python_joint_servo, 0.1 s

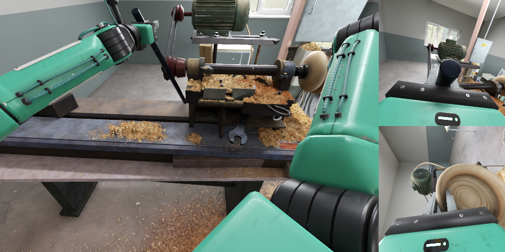R joints 145 60 92 49 114 89 -26, 327 -992 339, 97 -14 -19, -21 -14 -97, 21. L joints 100 -14 -83 55 26 -13 -111, 694 -382 463, 52 -85 8, -85 -52 2, 23. Torso joints 596. Camera 115 -55 559, 59 -50 -63, -65 -76 0
right.servo_j([2.528, 1.048, 1.604, 0.851, 1.994, 1.547, -0.452])
right.gripper.move(0.021)
left.servo_j([1.743, -0.250, -1.445, 0.966, 0.451, -0.228, -1.932])
left.gripper.move(0.023)
torso.move(0.596)

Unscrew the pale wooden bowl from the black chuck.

right.servo_j([2.620, 1.072, 1.673, 1.000, 2.128, 1.653, -0.848])
right.gripper.move(0.000)
left.servo_j([1.778, -0.284, -1.515, 0.901, 0.524, -0.193, -1.933])
left.gripper.move(0.000)
